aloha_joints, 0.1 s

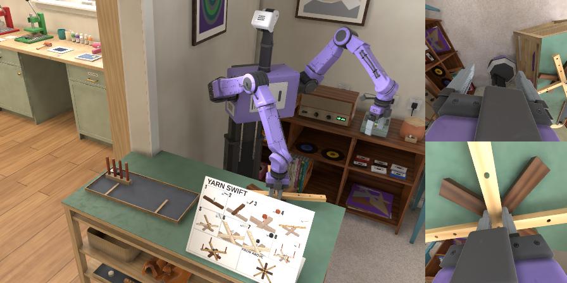R joints 123 -14 6 88 15 -40 44, 528 -131 61, 0 0 -100, -39 -92 0, 27. L joints 167 24 -8 104 -4 -71 38, 464 390 302, 0 0 -100, 34 -94 0, 94. Torso joints 805. Base. Camera 1639 -831 1075, -82 29 -50, 32 95 3
[2.911, 0.416, -0.143, 1.810, -0.072, -1.247, 0.659, 1.00, 2.154, -0.238, 0.106, 1.541, 0.256, -0.691, 0.770, 0.29, 0.805, 0.000, 0.000, 0.000]

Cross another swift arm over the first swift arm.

[2.909, 0.416, -0.142, 1.808, -0.071, -1.248, 0.659, 1.00, 2.148, -0.239, 0.105, 1.538, 0.255, -0.688, 0.770, 0.49, 0.804, 0.000, 0.000, 0.000]
